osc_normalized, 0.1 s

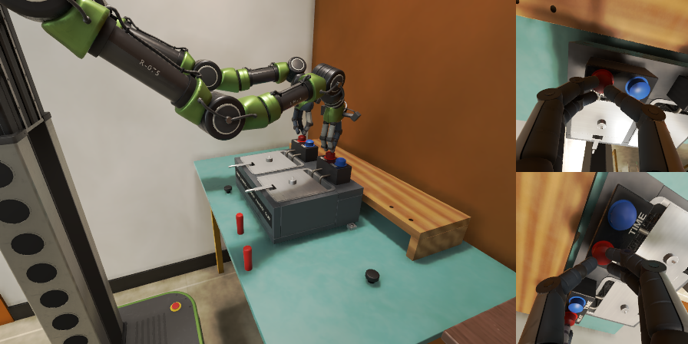R 758 -71 999, 0 1 -100, -87 -50 0, 11, tips 0 -15 145, 12 13 147, -12 13 146. L 757 129 998, 0 1 -100, 10 -99 -1, 7, tips 0 11 144, 12 -12 146, -12 -13 145. Base. Camera 230 -802 1321, 30 85 -43, 94 -35 -3

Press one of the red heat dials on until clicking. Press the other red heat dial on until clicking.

[-0.005, 0.001, -0.014, 0.000, 0.000, 0.000, 0.93, 0.000, 0.022, -0.014, 0.000, -0.020, -0.008, 0.000, -0.018, -0.008, -0.001, 0.001, -0.011, 0.000, 0.000, 0.000, 0.98, 0.000, 0.076, 0.036, 0.000, -0.051, 0.023, 0.000, -0.053, 0.023, 0.000, 0.000, 0.000]
